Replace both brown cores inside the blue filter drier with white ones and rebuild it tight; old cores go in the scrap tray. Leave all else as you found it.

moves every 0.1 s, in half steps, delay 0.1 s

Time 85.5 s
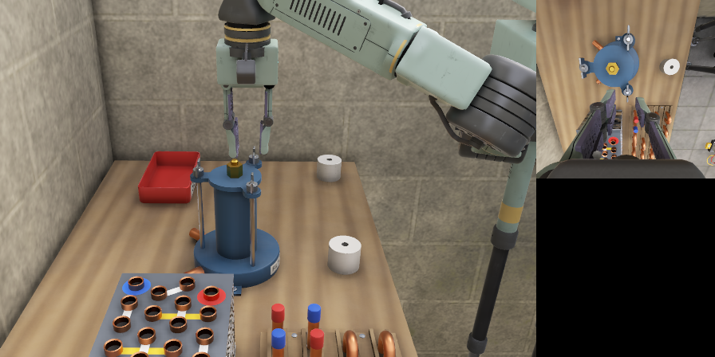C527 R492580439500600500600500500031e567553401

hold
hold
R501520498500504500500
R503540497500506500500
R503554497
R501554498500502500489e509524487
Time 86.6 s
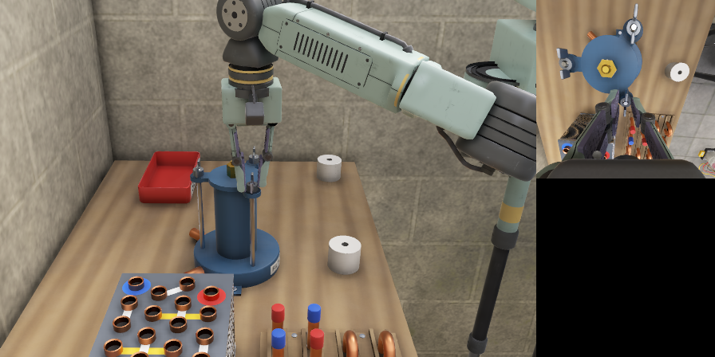C527 R493594438500600500598500517020e569559397

R495514503500384500500e517464511
R493512502500384500500e508482506
R493514502500384500500e503494503
R493514499499382502500e500504497
R494514498499380502500e504500498
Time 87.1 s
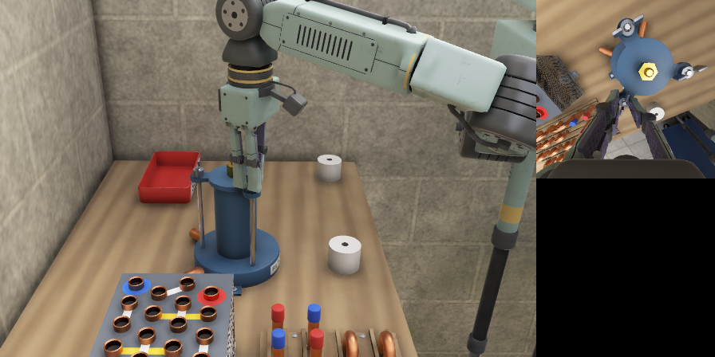C527 R493594439501600500537499593020e572552400

R494514498499384502500e503504497
R494514498500400500523e500508497
R497514497500476500500
R497514497500564500500
R497510497499614502500e483546486
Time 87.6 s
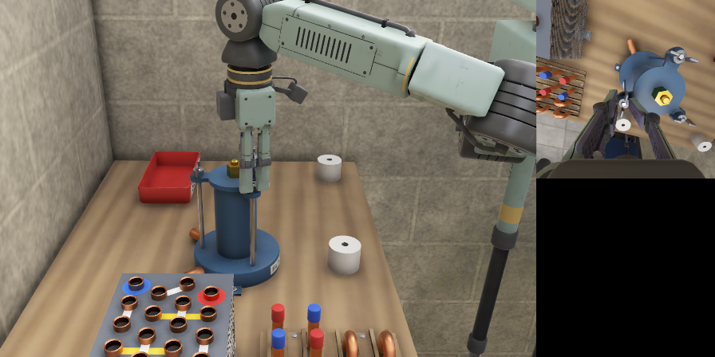C527 R493594439500600501478499598029e572553399

R500506500499626502500e483542489
R502502501499628502500e495512496
R500500500500628500500e496506499
R498498499498626499500e500492503
R500500500500626500500e497504500
